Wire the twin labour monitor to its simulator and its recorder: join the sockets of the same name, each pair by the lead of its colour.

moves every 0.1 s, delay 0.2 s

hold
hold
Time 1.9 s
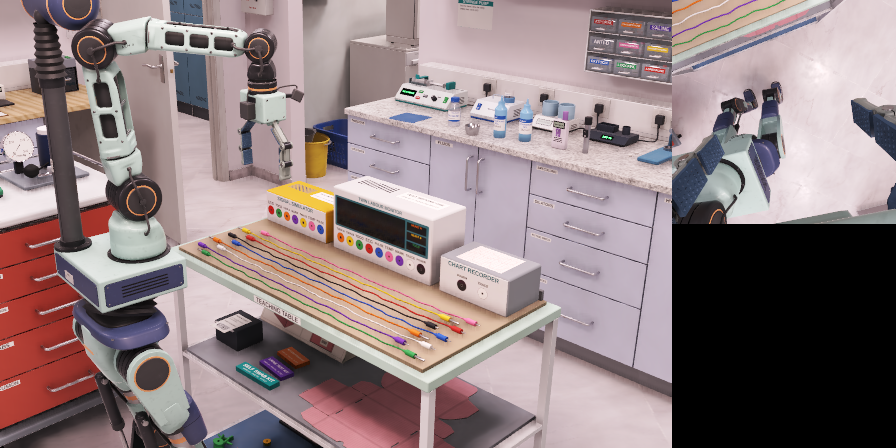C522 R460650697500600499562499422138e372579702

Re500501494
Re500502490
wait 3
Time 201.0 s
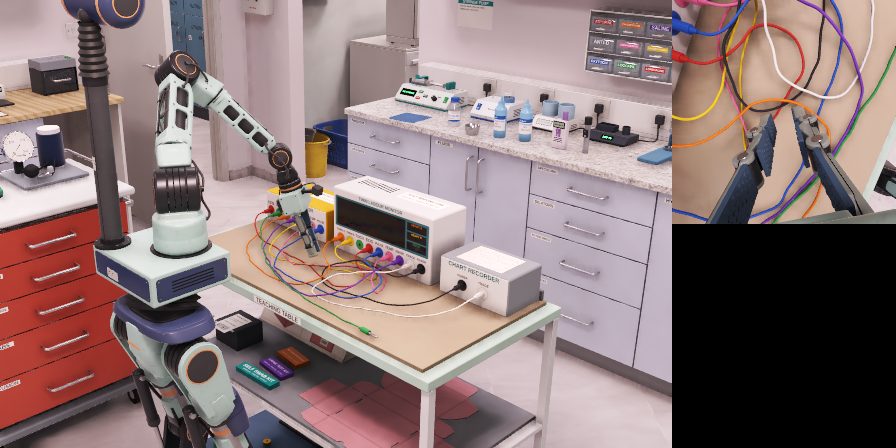C522 R486738789531595491471501404023e400613791

R526500439499521500500
R525501438499519500500e539506500
R525501438499518499500e542507497
R526501439499517499500e545506494
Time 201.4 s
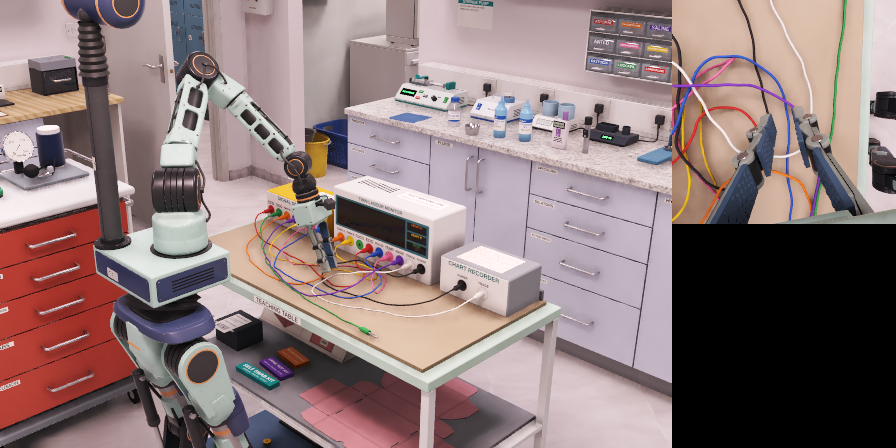C522 R497738762527594481442500418023e416614791

R526501439500515500500e548506489
R525505440500510500500
R524509441499505499500
R520516452
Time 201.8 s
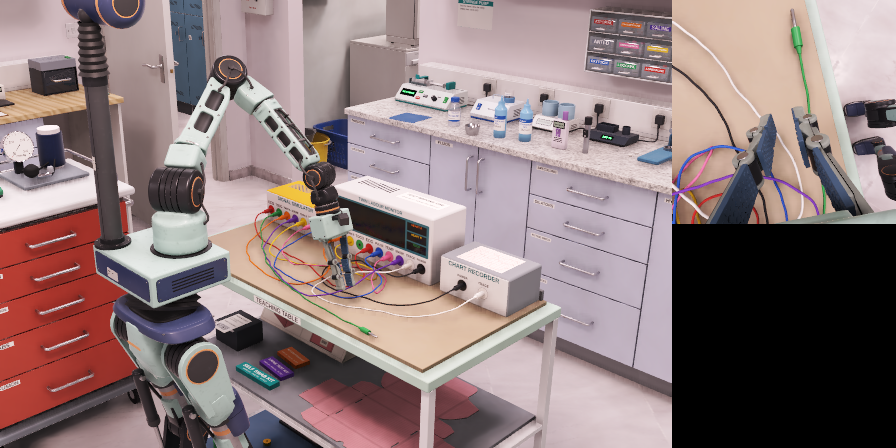C522 R507739735522594475425500434023e437616786

R515523465
R509523479
R505519489
R501511496
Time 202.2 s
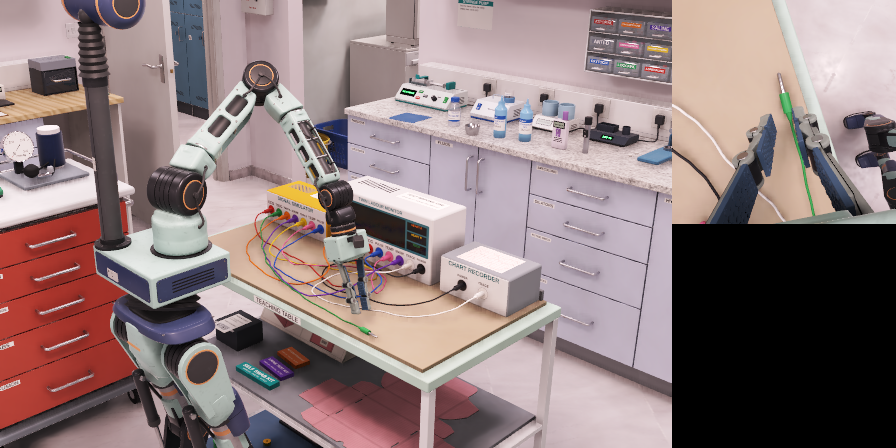C522 R515747716521594474423500436023e456618774

hold
hold
hold
R502505500e504504500
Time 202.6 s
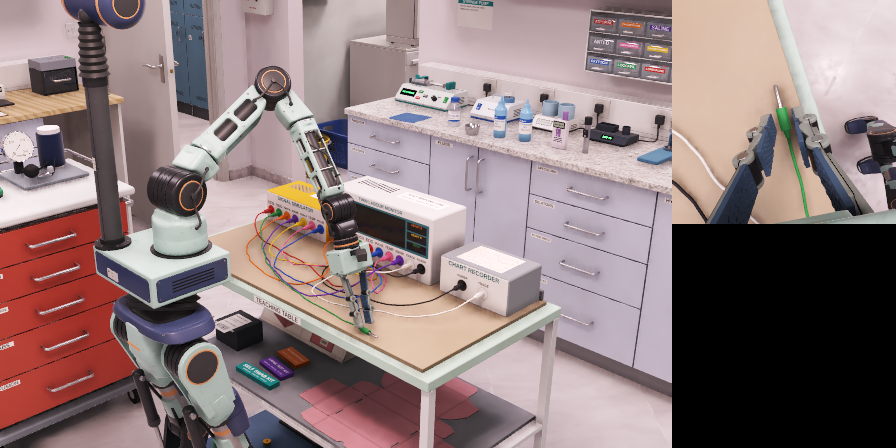C522 R515751714521594474423500436023e458618773

R503511500500500499500e508506498
R502514500
R501512500
R500506500
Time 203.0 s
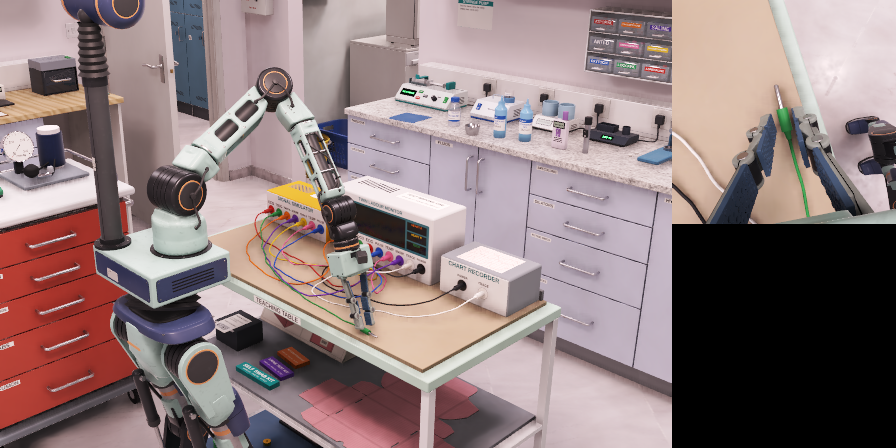C522 R516754714522594474423500436023e461620772

hold
hold
R500502500501500500478
hold
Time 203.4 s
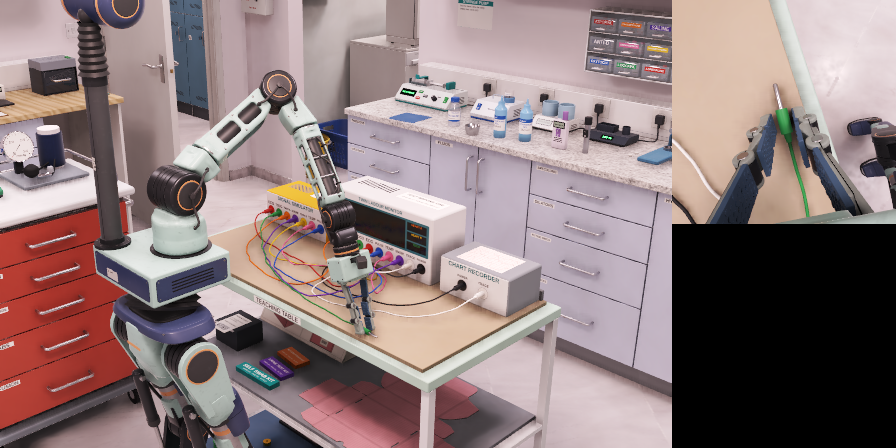C522 R516756714522594473423500436023e462621771

hold
R502502502500500500500
hold
hold
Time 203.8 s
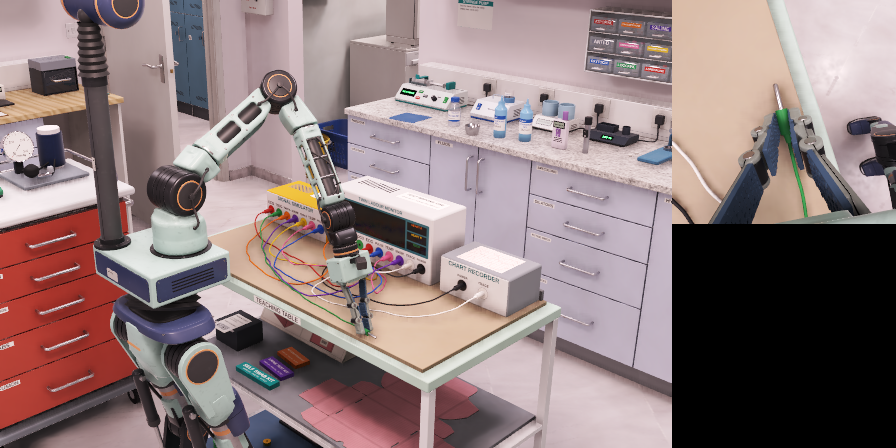C522 R516756714522594474423500436013e462621771

hold
hold
R501491501
R501478504500499500500
R498463514500495500500
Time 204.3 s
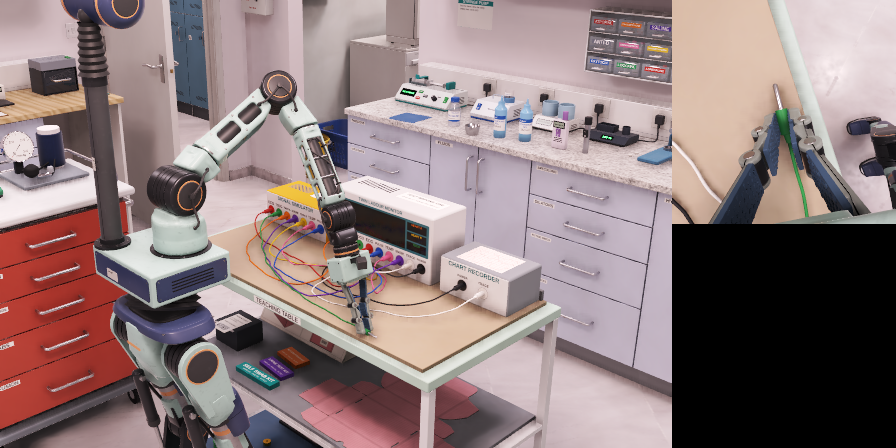C522 R516756714522594474423500436013e461620771

R495457527500490500500
R492466544500482500500e455475512
R490481558499474500500e460477505
R490492563499469500500e471476494
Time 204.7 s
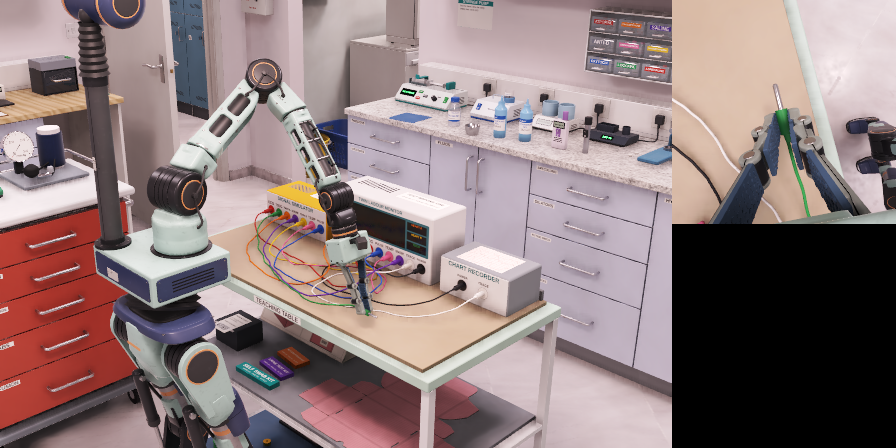C522 R515740722525594477430501428013e446610775

R491498561500467500500e483477484
R492500557501467500500
R492499555501467500500
R492498555501467500500
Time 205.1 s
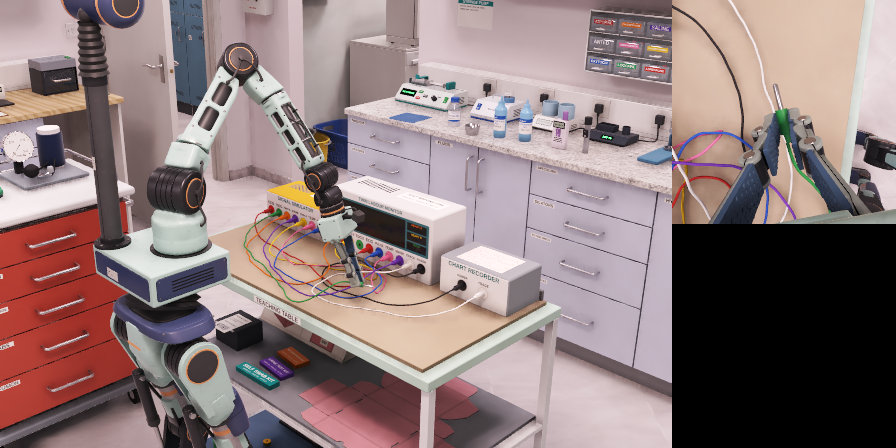C522 R511738749533594489470500405013e437601771

R492499556501467500500
R492499556501468500500
R491499558500467500500
R491499562500468500500
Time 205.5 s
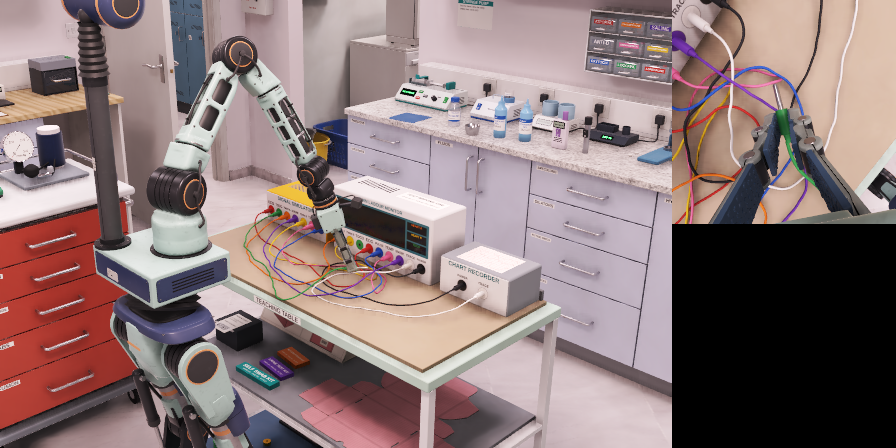C522 R508738772534594506518500402013e438596763

R490500565501470500500
R492503565501476500500
R495507563501483500500
R500515552500492500500e498525532
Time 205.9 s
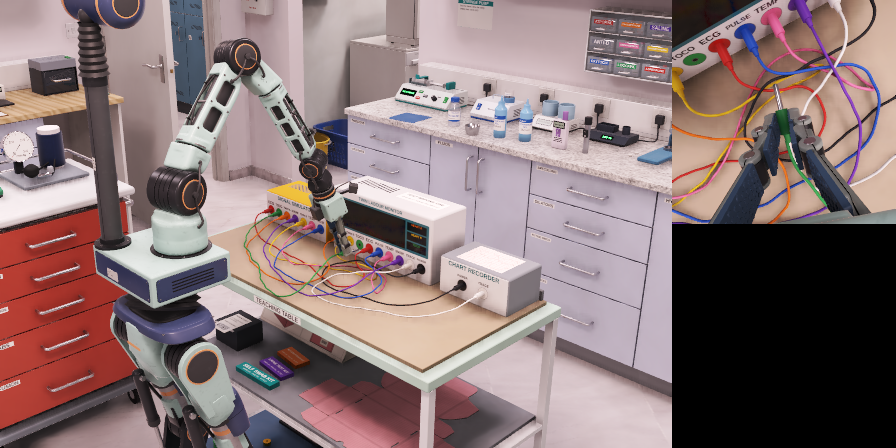C522 R504738799527594520560500420013e439600768

R506520538500498500500e502526529
R509519523501500500500e508521518
R509514511e510514508
R505508503e508506501
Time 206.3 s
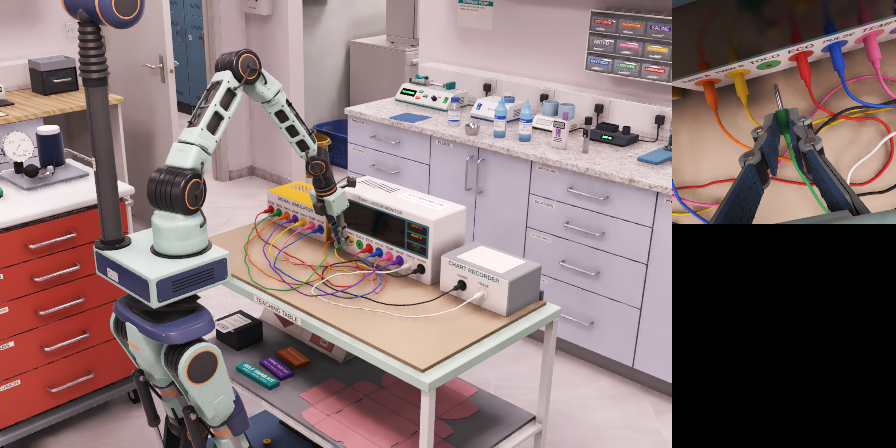C522 R505745820525594523569500427013e439610780

R502502500e503501500
Re501500500
hold
hold
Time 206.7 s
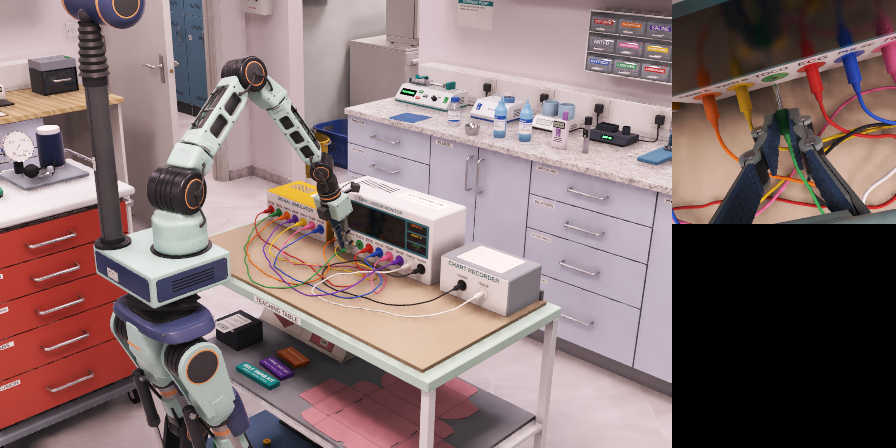C522 R507747821525594524568500427013e441612781

R502500500
R503499501499500501500
R504499503
R504500504
R504501503
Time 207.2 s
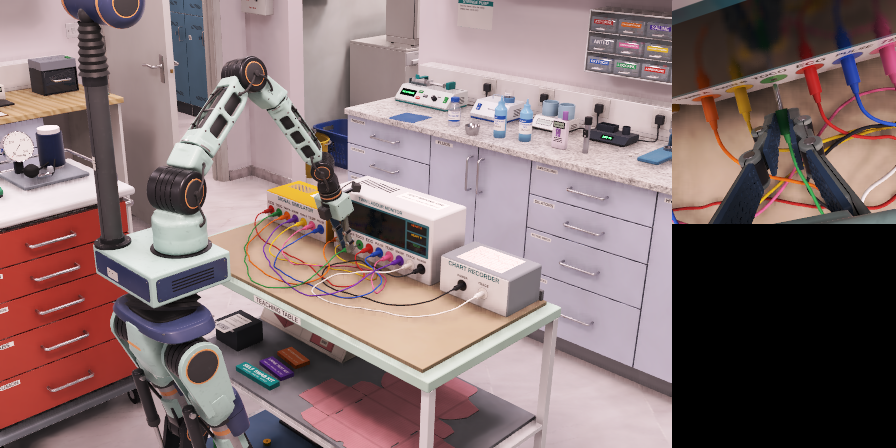C522 R508747822524594523568500427013e440613782

R504500503
R504500503
R504500504
R504500504
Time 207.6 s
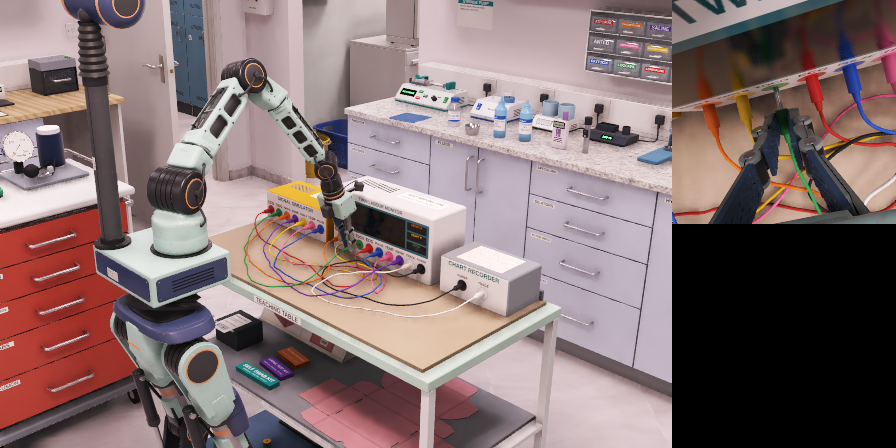C522 R509747823524594523568500427013e440614783

R504500503
R504500504
R505500505
R506500505
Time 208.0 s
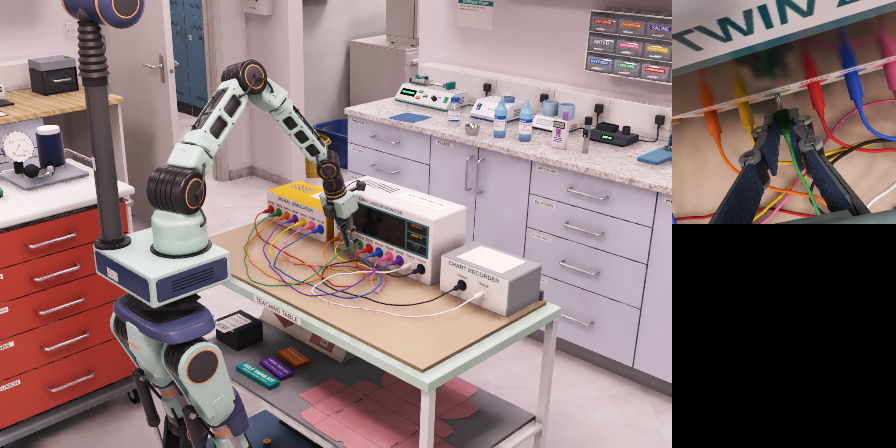C522 R511747824524595523568500427013e440615784

R505500505
R506500505
R507500507
R508499508
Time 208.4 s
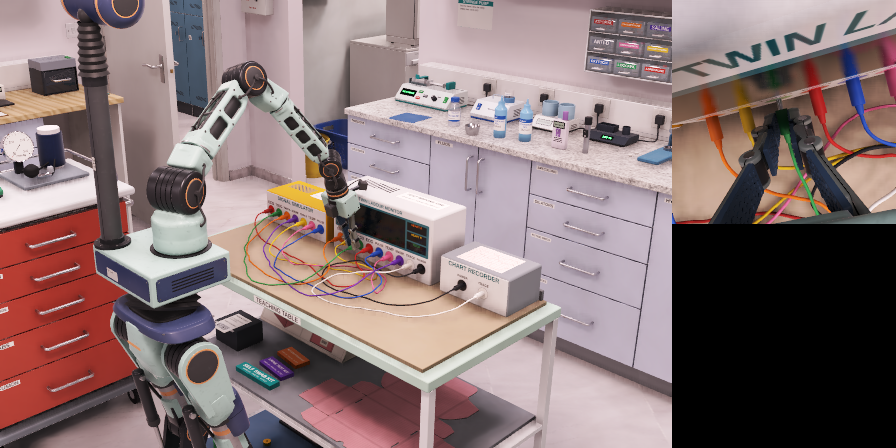C522 R512747825523595522568500427013e441617785

R509499509
R510499510
R510499510
R510499510
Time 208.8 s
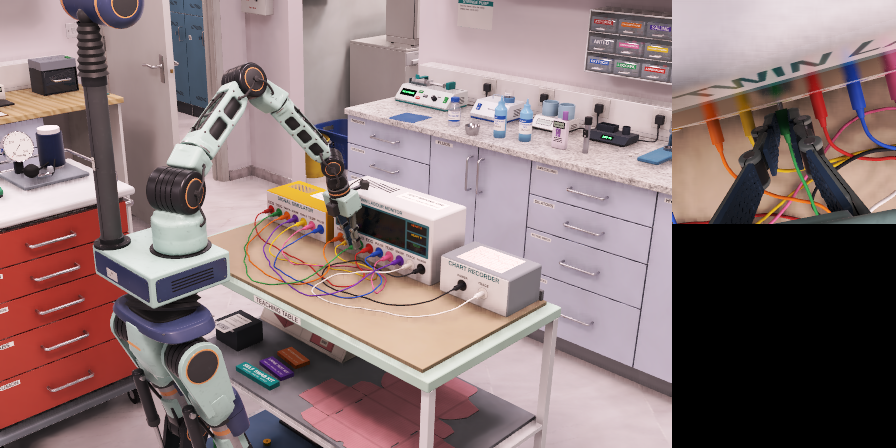C522 R513747826523595521568500427013e440618786

R510499510
R510499510
R512499512
R501502501500500500500
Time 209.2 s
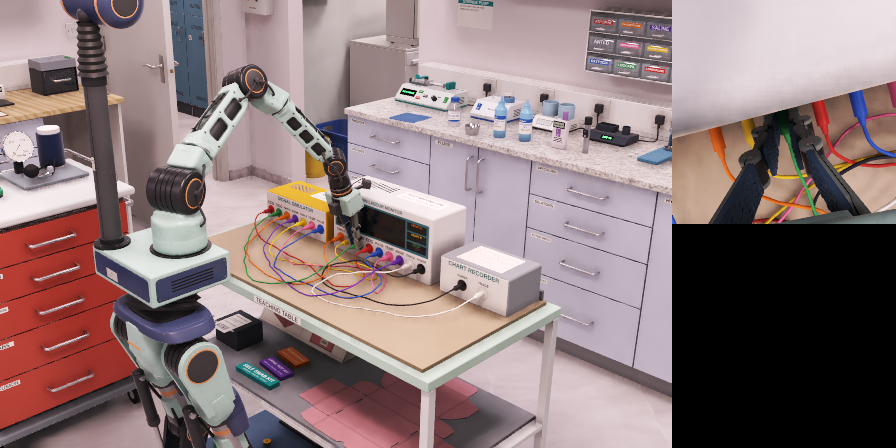C522 R514747827522595521568500427013e441619787

hold
hold
hold
hold
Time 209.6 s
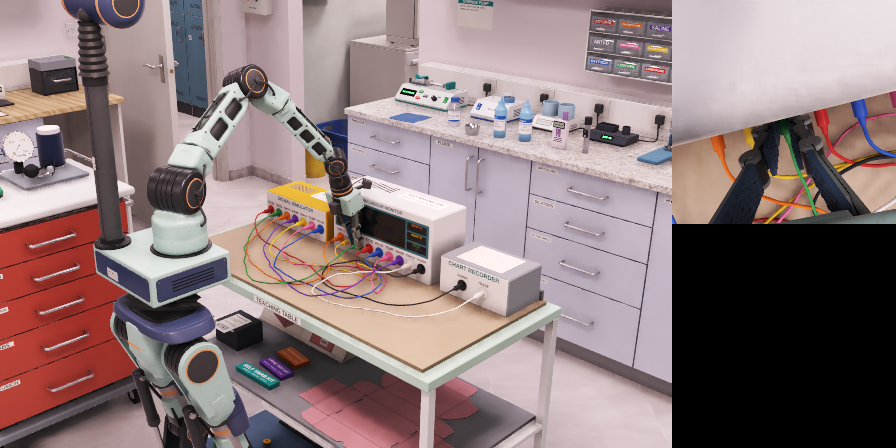C522 R514747827522595521568500427013e441619787

hold
R500501500
R499501500
hold
R499501499
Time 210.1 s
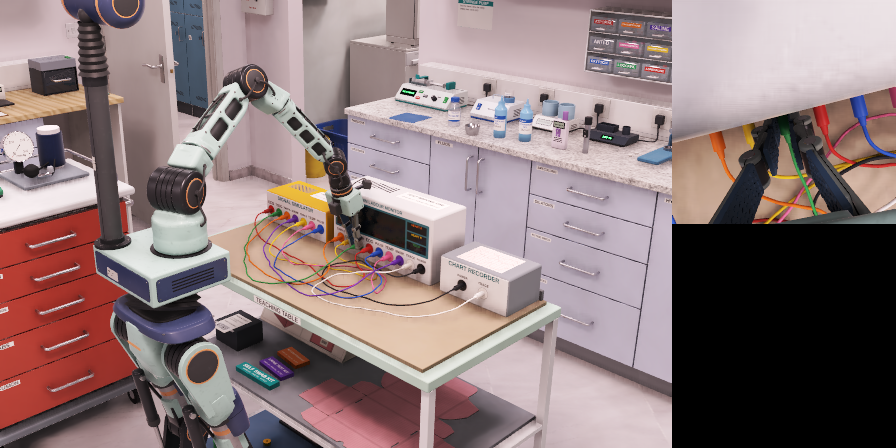C522 R514747827522595521568500427013e441619786

hold
hold
R499501499500500501510
R499501499500500501509
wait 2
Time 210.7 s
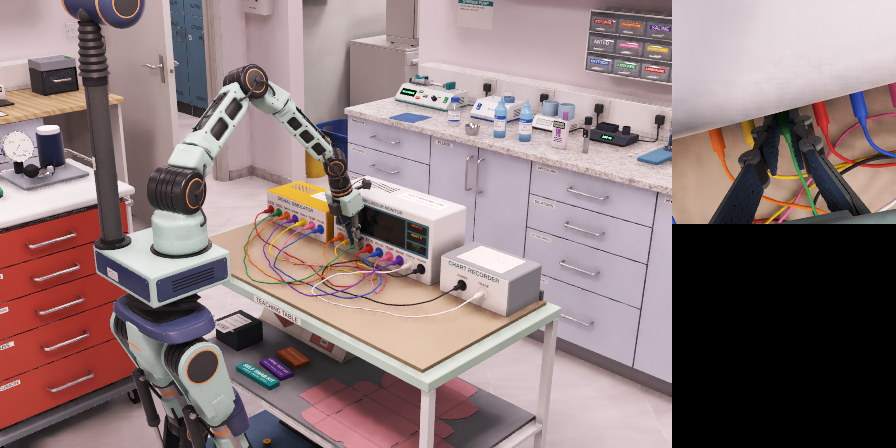C522 R514748827522595521568501427021e441619786

R499495499
R497487497
R492473493
R486459487
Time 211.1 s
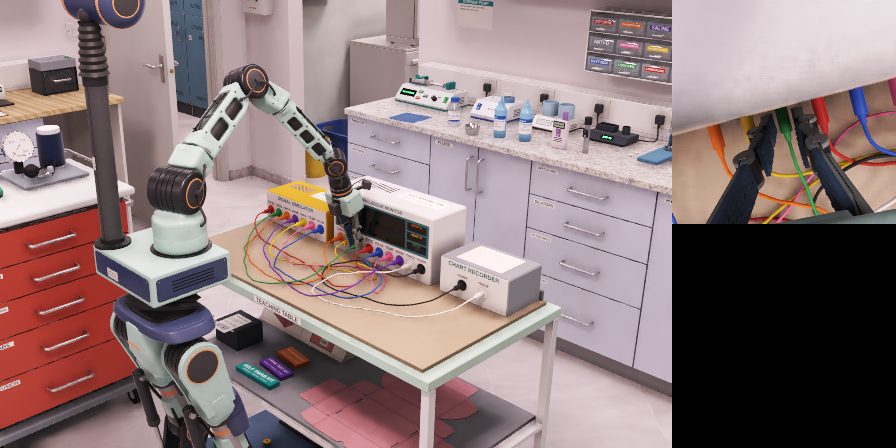C522 R513746827522595521568501427022e440617785

R479450480499500500538
R474449474e464460474
R470454471e464462469
R467458469e465464463
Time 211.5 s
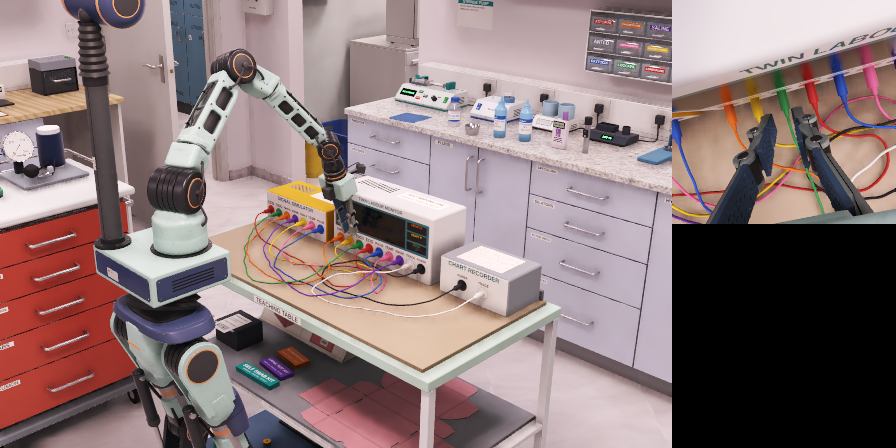C522 R507728820522595521568500427025e428601776

R469464470e469470463
R473471474e474476466
R480479481e482484473
R487486488e488490481
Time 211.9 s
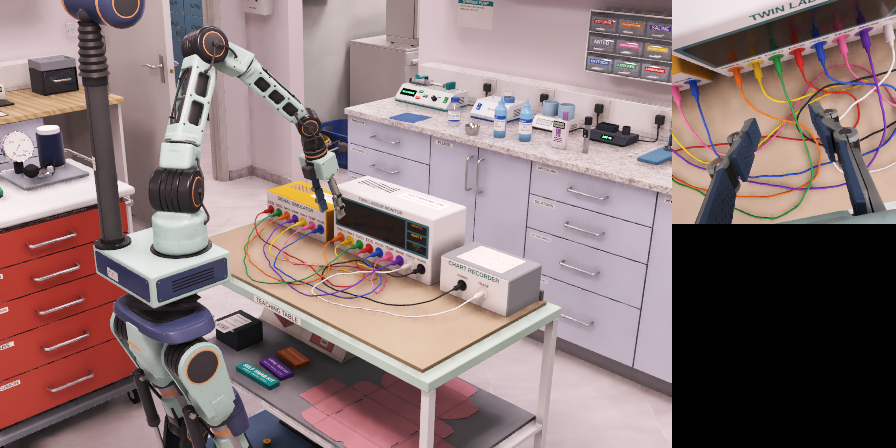C522 R493711808522595522568500427060e415588760

R493493493e494495490
R497498497e497498497
hold
hold
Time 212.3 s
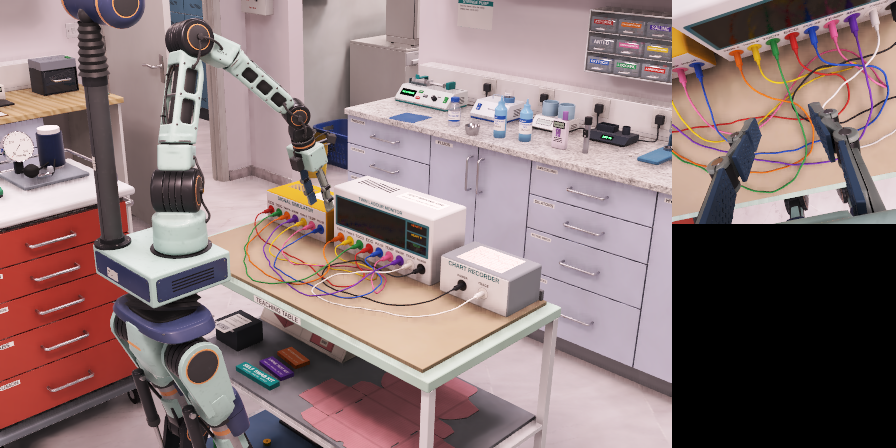C522 R488705803522595521568500427060e412584754

hold
hold
hold
hold
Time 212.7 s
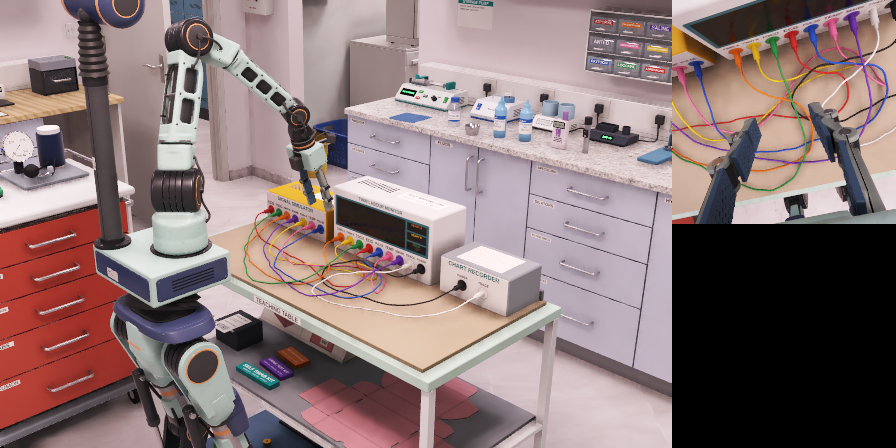C522 R488705803522595521568500427060e412585754

hold
hold
hold
hold
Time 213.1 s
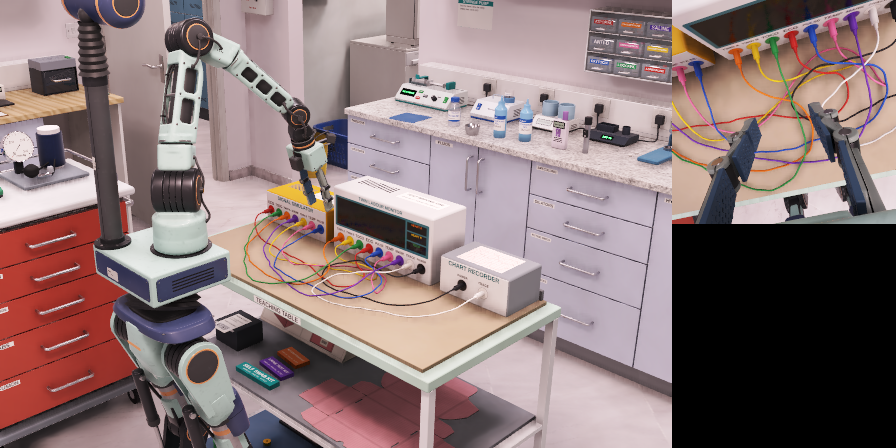C522 R488705803522595521568500427060e412585754

hold
hold
hold
hold
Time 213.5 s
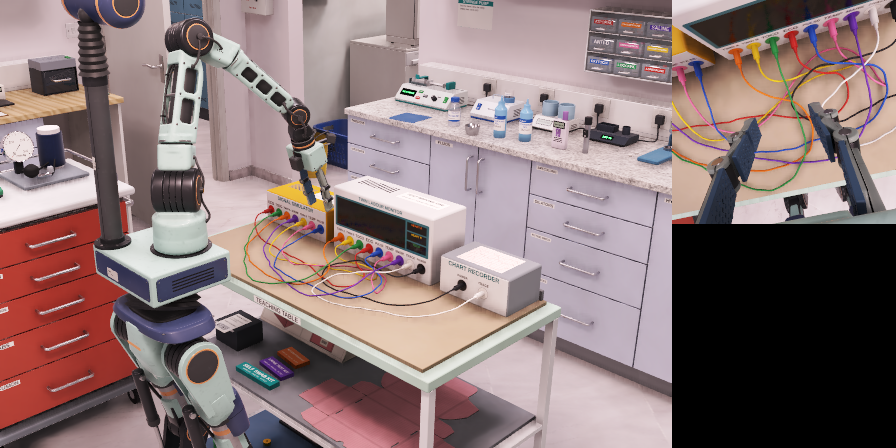C522 R488705803522595521568500427060e412585754

done
